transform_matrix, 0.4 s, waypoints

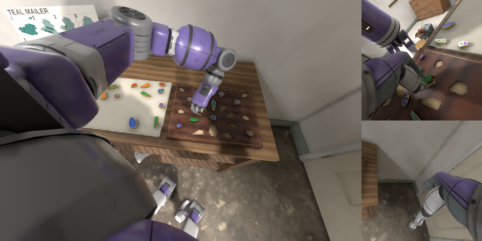R 401 -359 342, 1 0 -100, 99 -17 1, 96, tips 15 -12 123, 21 106 124, 4 106 125, -13 107 122. L 424 167 57, 0 0 -100, 100 2 0, 6, tips 15 -31 124, 16 -59 126, 6 -45 62, -10 -42 56. Base. Head 37 62. Camera 137 39 516, 38 29 -88, 61 -79 0
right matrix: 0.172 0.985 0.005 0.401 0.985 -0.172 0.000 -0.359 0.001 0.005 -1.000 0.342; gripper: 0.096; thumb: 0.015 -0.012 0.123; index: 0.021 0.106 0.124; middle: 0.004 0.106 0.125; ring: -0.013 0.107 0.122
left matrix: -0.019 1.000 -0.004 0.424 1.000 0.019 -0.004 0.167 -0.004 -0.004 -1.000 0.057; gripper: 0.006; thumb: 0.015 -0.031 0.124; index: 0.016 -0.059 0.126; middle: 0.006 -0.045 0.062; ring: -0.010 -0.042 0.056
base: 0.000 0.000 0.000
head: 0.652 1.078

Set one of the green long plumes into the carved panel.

right matrix: 0.160 0.987 0.004 0.401 0.987 -0.160 0.004 -0.359 0.004 0.004 -1.000 0.342
left matrix: -0.021 1.000 -0.001 0.424 1.000 0.021 -0.005 0.167 -0.005 -0.001 -1.000 0.055; gripper: 0.000; thumb: 0.017 -0.050 0.118; index: 0.019 -0.041 0.119; middle: 0.006 -0.045 0.063
base: 0.000 0.000 0.001
head: 0.650 1.077
